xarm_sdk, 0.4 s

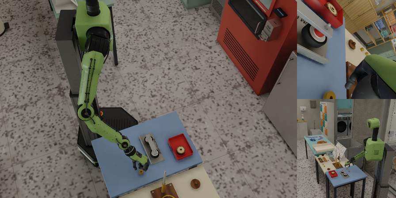R 277 -575 55, -6 -40 -91, 99 -15 0, 26, tips 15 18 124, 15 75 125, 6 43 74, -10 40 66. Base. Camera 302 -1341 1882, 1 57 -82, 100 -2 0
arm.set_servo_cartesian([277.1, -575.3, 54.7, 179.9, 23.9, 81.3])
arm.set_gripper_position(229)
arm.move_thumb(14.8, 18.4, 124.2)
arm.move_index(15.2, 75.4, 125.3)
arm.move_middle(6.3, 43.1, 74.4)
arm.move_ring(-9.7, 40.5, 65.8)
base.move(0.0, 0.0, 0.0)

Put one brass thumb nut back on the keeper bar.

arm.set_servo_cartesian([278.6, -576.2, 47.0, 180.0, 24.0, 80.3])
arm.set_gripper_position(231)
arm.move_thumb(14.9, 18.8, 124.2)
arm.move_index(15.2, 74.7, 125.3)
arm.move_middle(6.3, 43.2, 74.2)
arm.move_ring(-9.7, 40.5, 65.9)
base.move(0.1, 0.0, 0.0)
